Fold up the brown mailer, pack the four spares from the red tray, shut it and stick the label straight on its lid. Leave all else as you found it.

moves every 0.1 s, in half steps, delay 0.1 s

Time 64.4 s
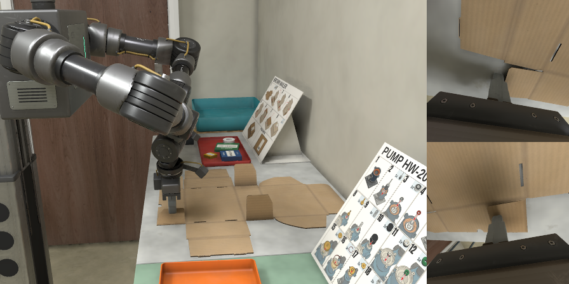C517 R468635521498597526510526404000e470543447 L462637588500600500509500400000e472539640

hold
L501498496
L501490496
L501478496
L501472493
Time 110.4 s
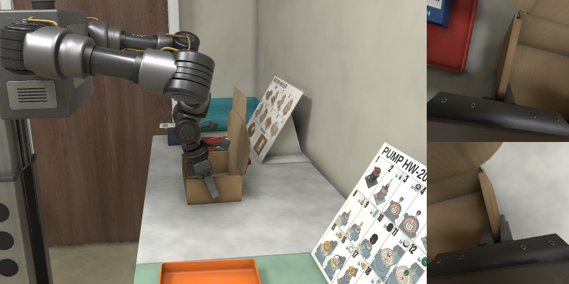C517 R498632541535594504511500401010e485538485 L489635600531595504512500401009e471534648

R500524500
R500526500
R501530501
R503532500
R504530501500500494500
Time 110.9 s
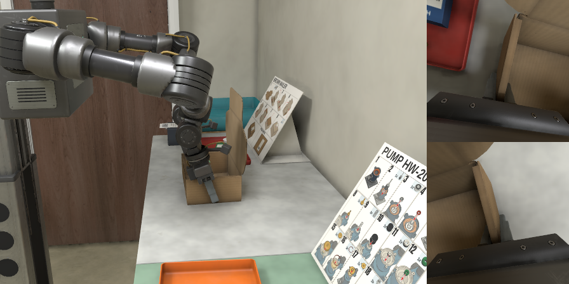C517 R498635541531595504511500401010e485540485 L489635600531595504512500401009e471534648

R506530500
hold
hold
hold
R506516500501500490520 L504504499501504493521
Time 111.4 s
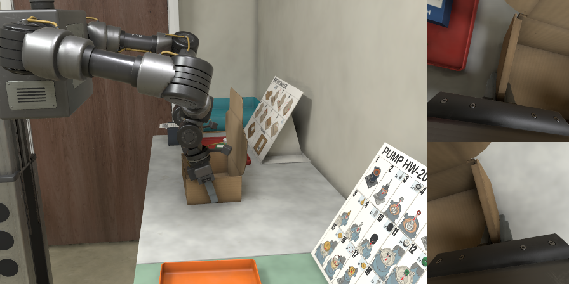C517 R497636541530595503511500401010e485540485 L489635600531595504513500401009e471534648

R506506500
R507502501 L503502500
R504496501 L503496500
R497462500 L494460500
R489420497 L487418499
